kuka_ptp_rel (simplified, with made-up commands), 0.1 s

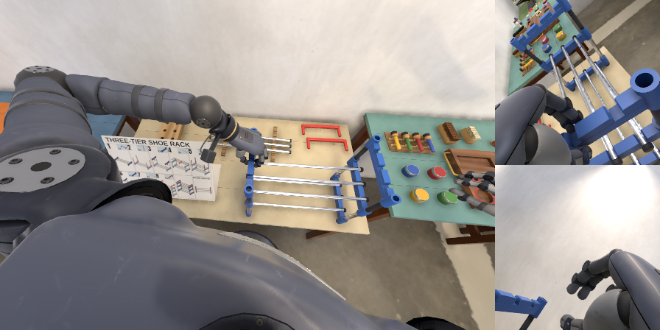R joints 2 61 -6 73 163 -77 -103, 477 -393 394, 40 77 -50, 23 44 87, 25, tips 15 26 124, 24 66 125, 6 68 125, -10 40 66, -21 40 60. L joints 63 66 -88 134 69 -44 -1, 353 128 317, -1 -3 -100, -34 94 -2, 16, tips 14 -32 124, 23 -63 125, 6 -63 125, -10 -43 56, -22 -41 51. Torso joints 829. Base. Head 25 63. Camera 107 26 820, 41 19 -89, 42 -91 0

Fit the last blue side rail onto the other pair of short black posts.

R: PTP_REL {A1 1.68, A2 -0.02, A3 -0.57, A4 0.63, A5 -3.24, A6 0.34, A7 4.69}
R: GRIP(17.7)
R: SET_thumb({thumb_x 0.0, thumb_y 1.1, thumb_z 0.0})
R: SET_index({index_x 0.0, index_y -1.9, index_z 0.2})
L: PTP_REL {A1 1.31, A2 0.58, A3 0.76, A4 0.89, A5 1.81, A6 -1.06, A7 -0.05}
L: GRIP(22.7)
L: SET_thumb({thumb_x 0.0, thumb_y 2.0, thumb_z 0.1})
L: SET_index({index_x 0.0, index_y -1.8, index_z 0.0})
L: SET_middle({middle_x 0.0, middle_y -1.8, middle_z 0.0})
SET_torso({t1 0.9})
